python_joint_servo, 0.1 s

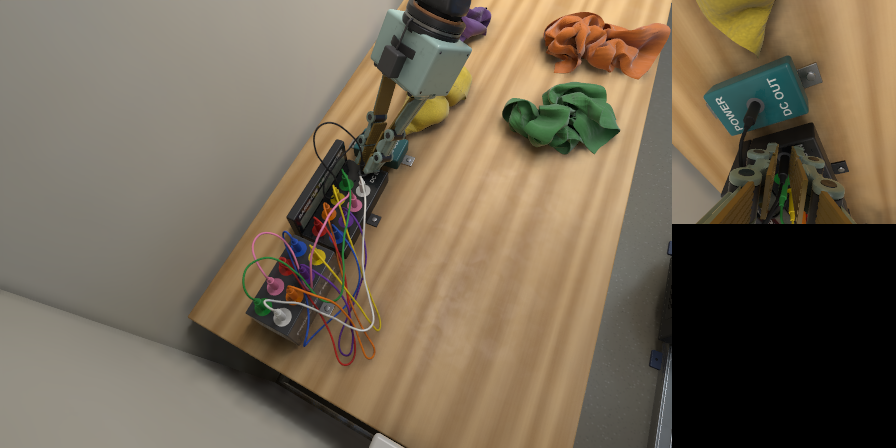R joints -16 63 71 43 30 -78, 1047 421 60, 25 43 -86, -87 49 -1, 16. Torso joints 183. Base. Camera 822 807 615, 34 -36 -87, -87 -47 -14
arm.servo_j([-0.287, 1.102, 1.231, 0.744, 0.532, -1.370])
arm.gripper.move(0.016)
torso.move(0.183)
base.move(0.000, 0.000, 0.000)

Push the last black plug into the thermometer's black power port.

arm.servo_j([-0.286, 1.093, 1.239, 0.744, 0.533, -1.370])
